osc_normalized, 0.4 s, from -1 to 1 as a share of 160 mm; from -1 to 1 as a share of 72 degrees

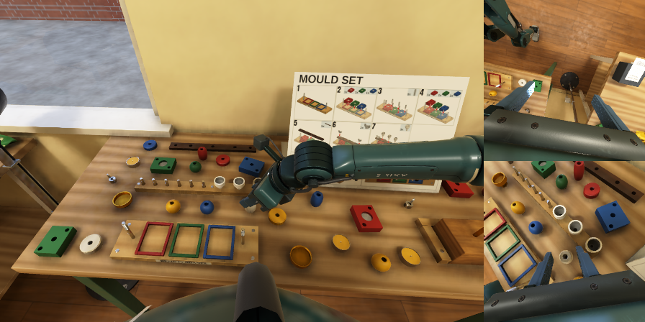R 444 -1 62, 28 48 -83, 86 -51 0, 45. L 180 565 309, 0 0 -100, 0 100 0, 110. Base. Camera 111 4 502, 71 4 -70, 5 -100 0

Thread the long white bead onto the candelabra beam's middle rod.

[0.000, 0.002, -0.143, 0.000, 0.000, 0.000, 0.19, 0.000, 0.000, 0.000, 0.000, 0.000, 0.000, -1.00, 0.000, 0.000, 0.000]
